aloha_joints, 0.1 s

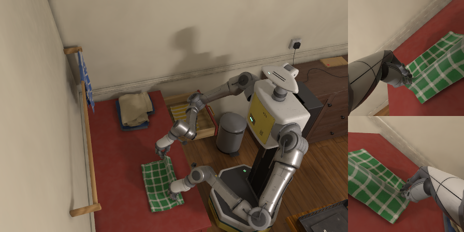R joints 38 33 -50 110 17 -82 59, 654 -108 911, 7 1 -100, 99 9 7, 0, tips 18 48 134, 27 58 137, 4 53 136, -11 51 132. L joints 40 43 -54 113 21 -76 64, 654 156 910, 7 -1 -100, -99 10 -7, 0, tips 17 -40 136, 26 -53 135, 10 -56 137, -11 -51 132. Torso joints 765. Base. Camera 867 840 2328, -19 -65 -74, -96 28 0
[0.702, 0.755, -0.949, 1.975, 0.372, -1.324, 1.114, 0.00, 0.017, -0.040, 0.136, 0.026, -0.053, 0.135, 0.010, -0.056, 0.137, -0.011, -0.051, 0.132, 0.671, 0.572, -0.867, 1.929, 0.290, -1.437, 1.038, 0.00, 0.018, 0.048, 0.134, 0.027, 0.058, 0.137, 0.004, 0.053, 0.136, -0.011, 0.051, 0.132, 0.765, 0.000, 0.000, 0.000]

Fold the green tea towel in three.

[0.772, 0.729, -0.963, 1.866, 0.494, -1.327, 1.073, 0.00, 0.023, -0.086, 0.112, 0.018, -0.030, 0.124, 0.005, -0.040, 0.128, -0.011, -0.051, 0.132, 0.727, 0.550, -0.858, 1.816, 0.397, -1.433, 0.990, 0.00, 0.023, 0.084, 0.113, 0.019, 0.032, 0.124, 0.006, 0.040, 0.129, -0.011, 0.052, 0.132, 0.765, 0.000, 0.000, 0.000]
